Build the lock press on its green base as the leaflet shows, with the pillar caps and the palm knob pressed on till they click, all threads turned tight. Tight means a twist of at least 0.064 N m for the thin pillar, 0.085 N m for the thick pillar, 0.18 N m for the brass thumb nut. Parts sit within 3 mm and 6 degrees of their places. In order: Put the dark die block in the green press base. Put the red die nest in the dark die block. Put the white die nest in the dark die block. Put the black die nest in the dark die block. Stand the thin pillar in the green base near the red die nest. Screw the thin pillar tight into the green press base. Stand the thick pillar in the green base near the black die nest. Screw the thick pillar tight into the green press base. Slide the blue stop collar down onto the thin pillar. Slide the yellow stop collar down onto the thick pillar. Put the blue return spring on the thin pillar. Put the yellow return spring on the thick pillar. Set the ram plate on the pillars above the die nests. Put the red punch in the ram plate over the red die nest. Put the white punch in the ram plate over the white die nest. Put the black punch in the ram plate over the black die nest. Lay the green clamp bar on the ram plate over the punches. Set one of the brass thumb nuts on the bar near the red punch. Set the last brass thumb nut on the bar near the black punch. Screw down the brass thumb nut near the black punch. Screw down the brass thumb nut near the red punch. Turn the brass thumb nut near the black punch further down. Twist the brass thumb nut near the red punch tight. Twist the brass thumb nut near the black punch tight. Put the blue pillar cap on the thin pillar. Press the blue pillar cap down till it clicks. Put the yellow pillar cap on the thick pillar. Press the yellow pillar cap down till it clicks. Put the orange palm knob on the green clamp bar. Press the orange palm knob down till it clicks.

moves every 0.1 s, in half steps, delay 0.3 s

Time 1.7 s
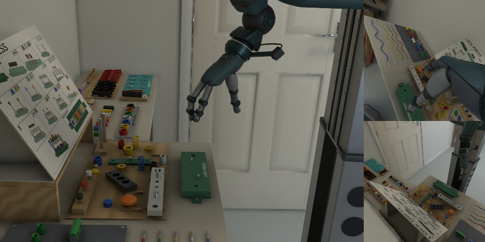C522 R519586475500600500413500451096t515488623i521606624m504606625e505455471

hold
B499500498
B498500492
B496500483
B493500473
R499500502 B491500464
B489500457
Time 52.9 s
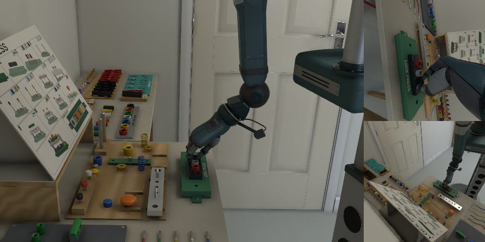C522 R509629503475588541415500448005t515534624i516563625m507545563e542492499

hold
Ri500502500
hold
hold
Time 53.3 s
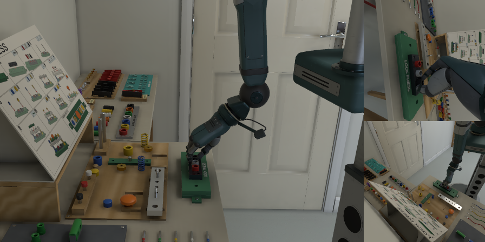C522 R509629503475588541415500448008t515532624i516564625m507545563e542492499

Ri501501500
hold
R500490500
R500468500
R498442501t500497500i499499500m500499504
R495418503498502499500i499500500m500499506
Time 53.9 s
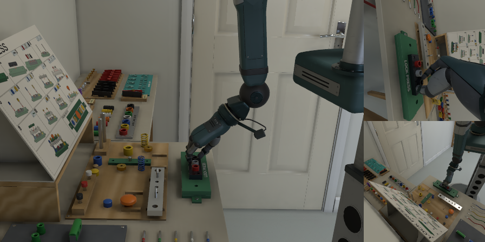C522 R509629503475588541415500448010t515531624i516566625m507545563e542492499

R488406505496504499500t500497500m500500506
R481404509496508499500i499501501m500500506
R462420516492512498500t500498501m500500505
R436446525487520496500m500499504
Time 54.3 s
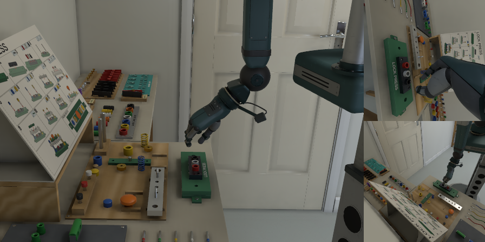C522 R508615503476588540414500448012t515528624i516566625m507544567e549481499

R429476529487522496500t500499500m500500502
R438500526488518499500m500500502
R459510517492512500500
hold
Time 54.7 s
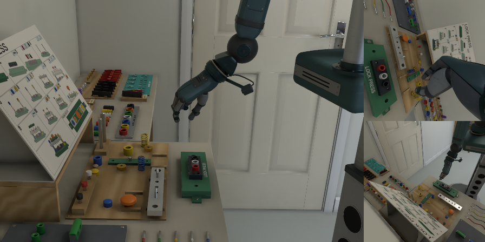C522 R499600506482591536409498458014t515526625i515568626m507543573e560468501

hold
R500498500500500500500
hold
R500500500
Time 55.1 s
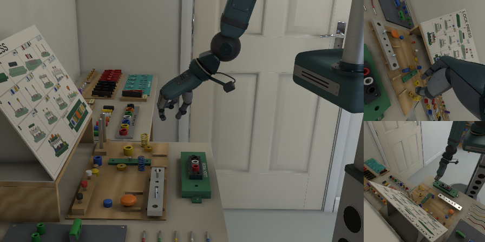C522 R492602509485593533406497465014t515526624i515568626m507543574e557470503

R488496505498504499500t500502500i500496499
R467488513492510500500t501506499i501492498m500500498
R441484522488518499500t500501500i500497499m499500500
R418486532482524497500t501505499i501494499m500500498
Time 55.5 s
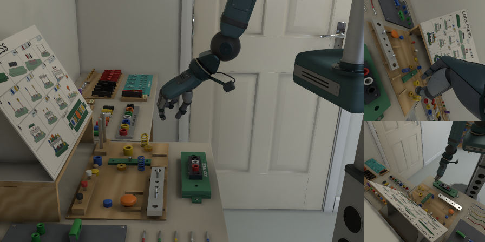C522 R491602509485593533406497465014t515526624i515567626m507543574e558470503

R403490538480528496500t500500501i500501500m500500501
R400496542480530496500t500505499i500496499m500500499
R400498542480530498500t499498501i499504501m500500501
R401500540480530498500
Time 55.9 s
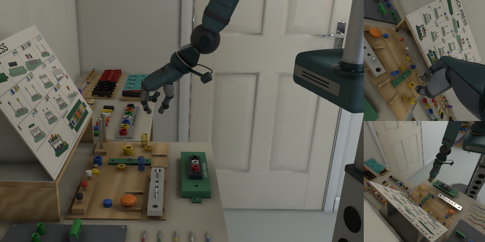C522 R480599513490596526403496477008t515529624i516562624m506543573e556472505

R401506540480528498500t500497501
R400512542482528499500
R415522535484524499500
R438532526487518500500
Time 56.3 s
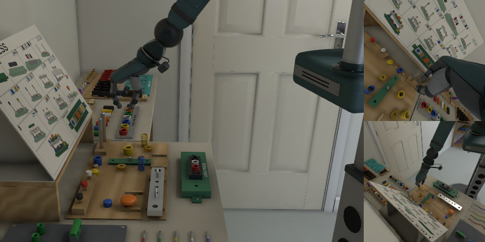C522 R459599521497599513400498499008t515530624i515563625m507543574e549482509

R464530515493510502500
R486516506
hold
R502500501500500500500
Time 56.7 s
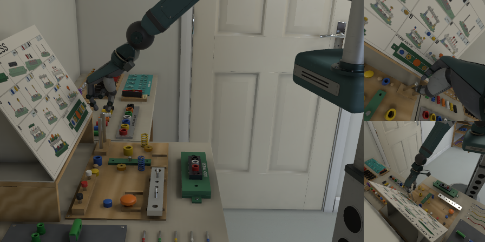C522 R441604528501600500402501518010t515529625i515564625m507543574e541499513

hold
hold
hold
hold
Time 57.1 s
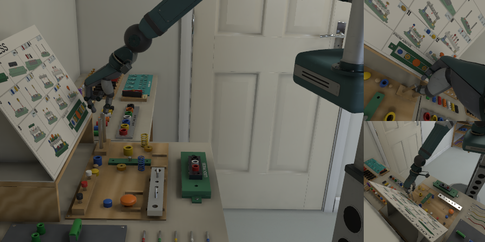C522 R440605528500600500402500519010t515529625i515564625m507543574e540502513

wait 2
R500518500
R500534500
R500542500
R500536500
R502522499
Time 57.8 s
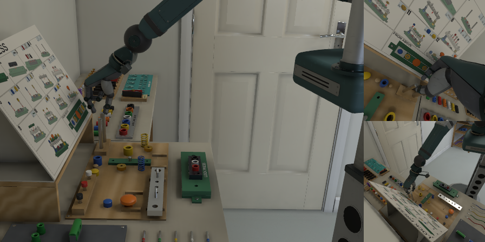C522 R440607528500600500402500519010t515529625i515564625m507543574e540503513

hold
R500500500
hold
Rt500506500i500496500
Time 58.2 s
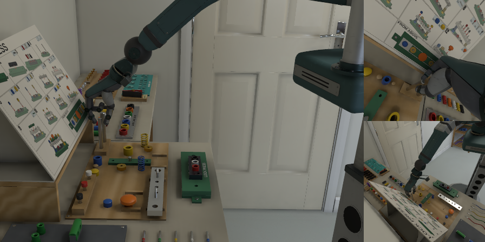C522 R440614528500600500402500519010t515529625i515564625m507543574e538508514

hold
Rt500506500i501496500
Rt500505500i501495500
Rt500505500
Rt500501499i500499499
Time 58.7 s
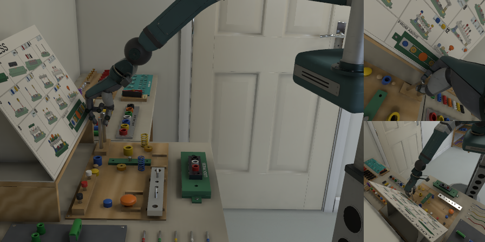C522 R440614528500600500402500519005t515533625i515562625m507543574e538508514

Rt501507497i501494497m500500499
Rt501513495i501488496m500500497
R500496500t501516494i502485495
R500480500m500500497
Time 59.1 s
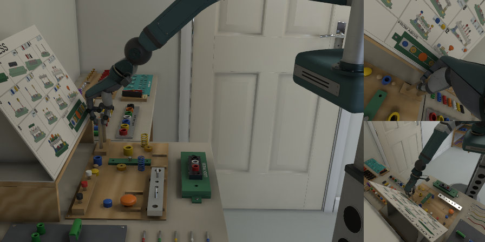C522 R440614528500600500402500519001t515536625i516560626m507543574e538508514

R505464497m500500497
R521454485500498500500m500500497
R540452470500496500500m500500497
R559462455500494500500
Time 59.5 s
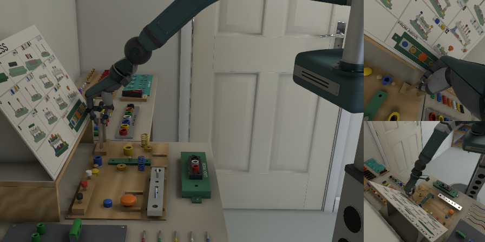C522 R440613528500600500402500519000t515537624i516558625m507543571e538507513

R575474443500492500500t502514495m500500497
R584486435500492500500
R584492433501490498500
R584496433501490498500m500500497
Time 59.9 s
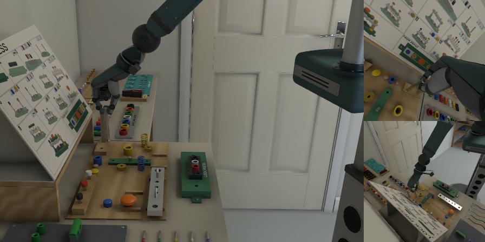C522 R447604523500600500401500516000t515537624i516558625m507544568e543494511

R584498433499490498500
R584498433499490498500
R582500433501488498500m500501499
R582502433500486500500
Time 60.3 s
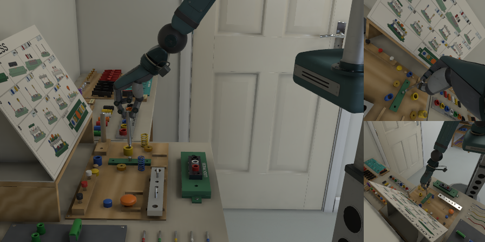C522 R465602509499600500400499509000t515537624i516558625m507544565e549480505

R582502434500486500500
R579504436499486498500
R579506436499486498500
R577512435498486499500
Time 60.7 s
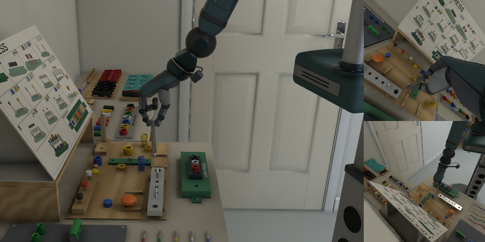C522 R483602496499600500400499500000t515537624i516558625m507544563e555472499

R574518440500484500500
R558526452501486498500
R540532464499490498500
R521522479498496499500
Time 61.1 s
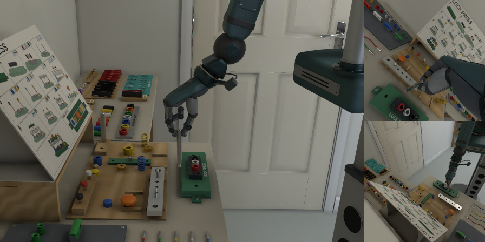C522 R497603484500600500400500492000t515537624i516558625m507545563e559468492

hold
R502500499
hold
hold
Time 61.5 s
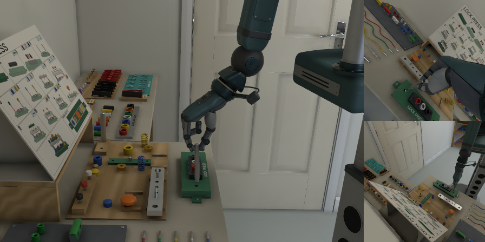C522 R508609475500600500401500483000t515537624i516558625m507545563e558470488

hold
hold
hold
hold
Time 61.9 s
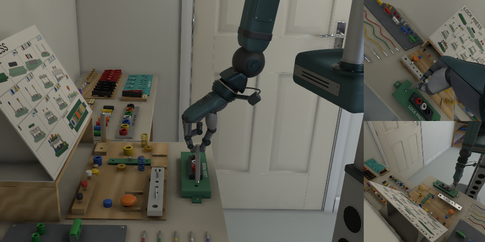C522 R509609475500600500401500483000t515537624i516558625m507545563e558471487

R498504501
R496510501
R498512501
R500512500
R504510501
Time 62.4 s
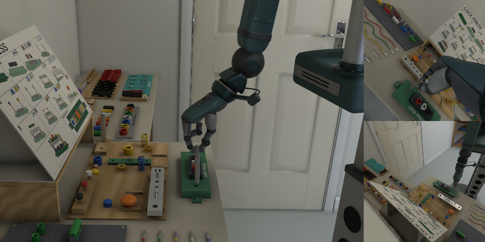C522 R508609475500600500401500483000t515537624i516558625m507545563e557471487

R506508502
hold
hold
Rt501511496i502489496
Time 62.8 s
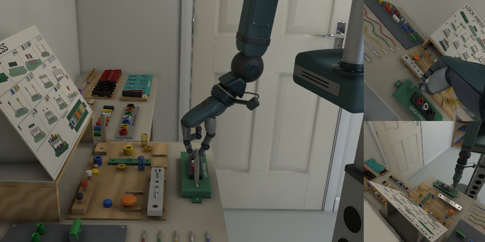C522 R508612475500600500401500483000t515537624i516558625m507545563e555473487

Rt500504499i500496499
Rt500499500i500501500
Rt500497500i500503500
Rt500496500i500504500
hold
Rt500497500m500500502
Rt500498500
Rt500498500m500499507
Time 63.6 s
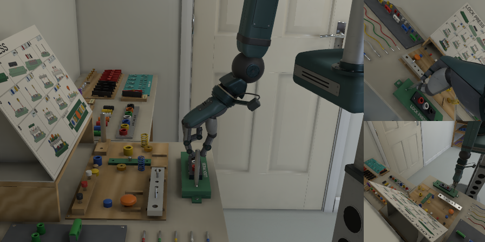C522 R509612475500600500401500483004t515534624i516561625m507545563e555473487

Rm500499504
R502496501i499501500m499499507
R502480501m499500505
R500464500m499500505
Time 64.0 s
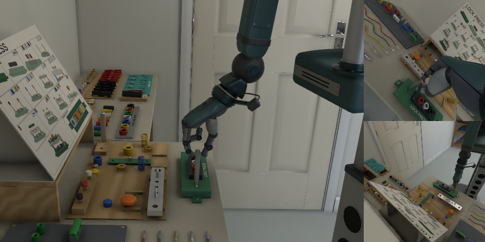C522 R509612475500600500401500483008t515531624i516563625m507544566e555473487

R500454500m500500502
R500456500m500500502
R500472500
R500490500
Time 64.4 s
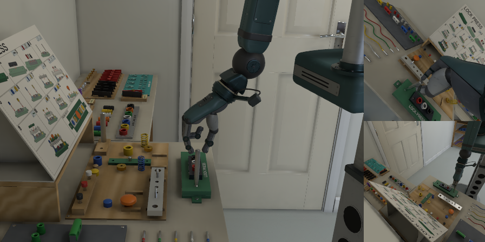C522 R509608475500600500401500483009t515530624i515564625m506543573e558470488

hold
hold
Rt500498501i500502501
Rt500490502i500512502m499501511
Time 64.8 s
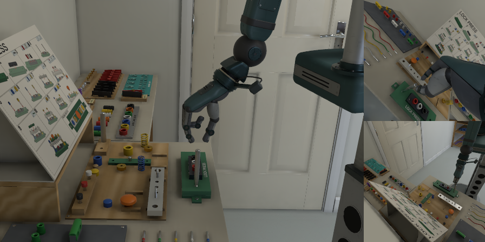C522 R509602475500600500401500483009t515530624i515564625m506543574e562466488

Rt500475502i503526502m499511532
Rt500465499i507534499m498540547
Rt500467497i507528497m500560538
Ri504517497m501546519
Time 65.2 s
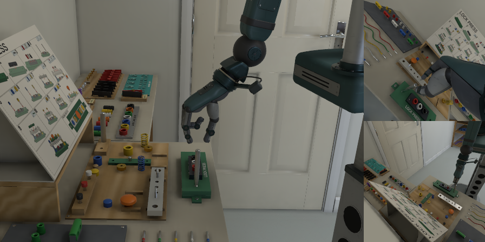C522 R509602475500600500401500483013t515527625i515568627m506543577e562466488

Ri503507498m502528503
Rm501512499
hold
Rt500504501i501498501m500498500
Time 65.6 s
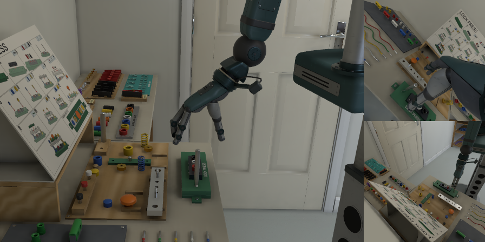C522 R509602475500600500401500483096t515489623i522604625m505598626e562466488

Rt500517501i500488501m500487500
hold
Rt500513500i500489500m500488500
Rt500512500i500490499m500488500
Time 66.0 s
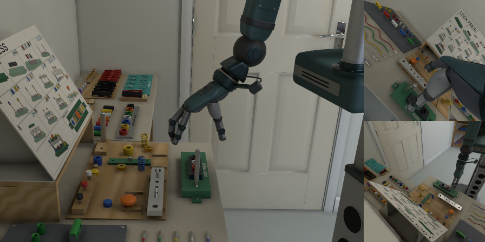C522 R509602475500600500401500483096t515490624i524604625m506604625e562466488

Rt500514500i500489500m500488500
Rt500514500i500488500m500488500
Rt500511500i500488500m500488500
Rt500509500i500488500m500488500
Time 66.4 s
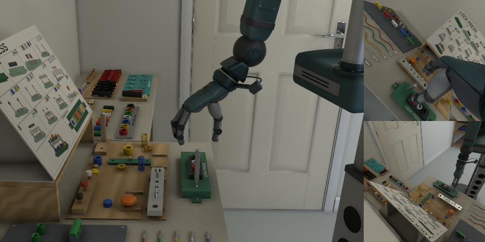C522 R509602475500600500401500483064t515509624i523588625m506587625e562466488

Rt500509500i500488500m500488500
Rt501499500i500499500m500499500
Rt501505499i500497499m500497499
Rt500503500i500496500m500497500
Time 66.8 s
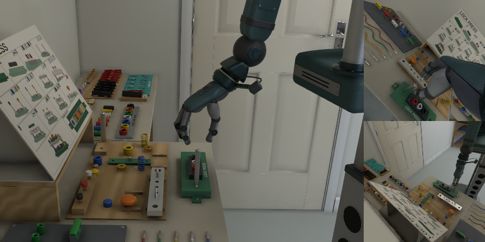C522 R509602475500600500401500483035t515523624i523573625m506572625e562466488

Rt500505499i500496499m500496499
Rt501509498i500495499m500495499
Rt500499500i500501500m501500500
Rt500503499i500498500m500499500
